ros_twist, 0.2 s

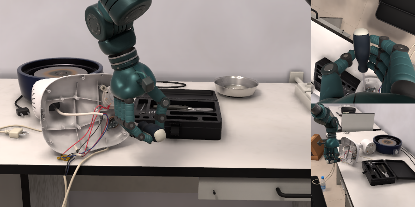R 397 408 118, 0 -33 -94, -42 86 -30, 24, tips 0 -23 145, 35 19 146, 12 19 146, -12 18 146, -35 16 146. Camera -571 403 510, 94 -1 -33, 0 -100 2

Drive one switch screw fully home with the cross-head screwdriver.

twist: {linear: {x: 0.000, y: 0.001, z: 0.000}, angular: {x: 0.24, y: 0.10, z: -0.06}}
gripper: {position: 0.009}
thumb: {thumb_x: 0.000, thumb_y: 0.000, thumb_z: 0.000}
index: {index_x: 0.000, index_y: 0.000, index_z: 0.000}
middle: {middle_x: 0.000, middle_y: 0.000, middle_z: 0.000}
ring: {ring_x: 0.000, ring_y: 0.000, ring_z: 0.000}
little: {little_x: 0.000, little_y: 0.000, little_z: 0.000}
